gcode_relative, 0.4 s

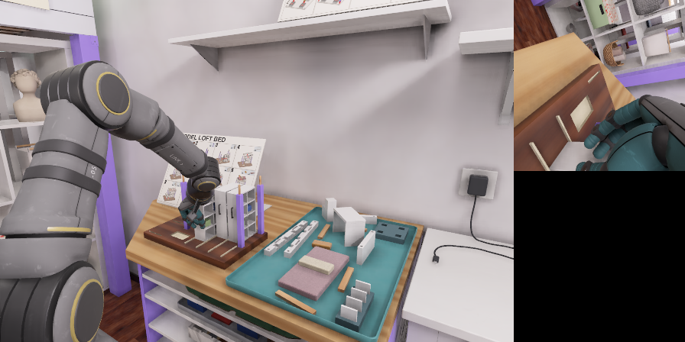R 520 223 81, 43 -1 -90, 2 100 0, 13, tips 13 27 105, 20 52 105, 5 52 106. Base. Camera -45 -349 438, 80 54 -26, 55 -83 -2

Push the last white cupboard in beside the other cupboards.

G91 G1 X31.1 Y-0.6 Z-0.2
